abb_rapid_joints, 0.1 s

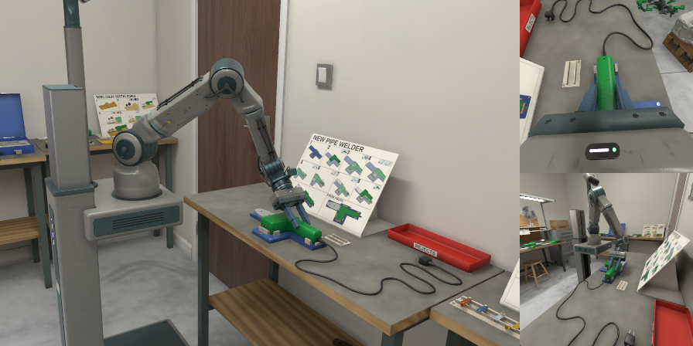R joints 49 48 27 115 74 -60 148, 465 -370 51, 2 -76 -65, -100 -4 1, 35. Torso joints 515. Base. Camera -381 -1398 575, 53 80 -26, 84 -54 4
MoveAbsJ [49.0,48.2,27.5,115.5,73.8,-60.0,147.6], vmax, fine, tool0;
g_MoveTo 35.0;
Set_torso [514.7];
Set_base [0.0,0.0,0.0];

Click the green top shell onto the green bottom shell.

MoveAbsJ [48.6,50.0,26.9,114.5,73.5,-59.8,147.7], vmax, fine, tool0;
g_MoveTo 21.3;
Set_torso [513.8];
